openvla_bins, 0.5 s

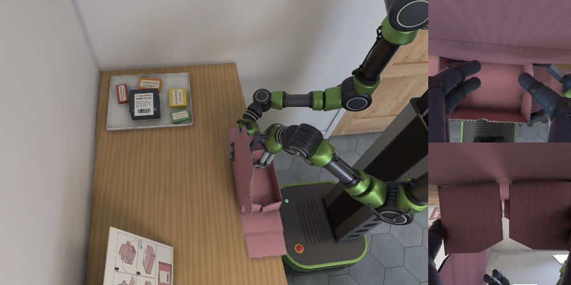R 141 56 1239, 7 99 -14, 99 -5 13, 126, tips 0 -73 143, 12 86 141, -12 87 140. L 132 43 1079, -51 49 71, -9 -85 52, 45, tips 0 32 146, 12 -31 147, -12 -31 146. Base. Camera 1123, 4 -53 -85

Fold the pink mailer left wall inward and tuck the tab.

128 128 128 128 128 128 255 128 128 128 128 128 128 128 128 128 78 133 127 128 128 128 92 128 128 128 128 128 128 128 128 128 128 128 128
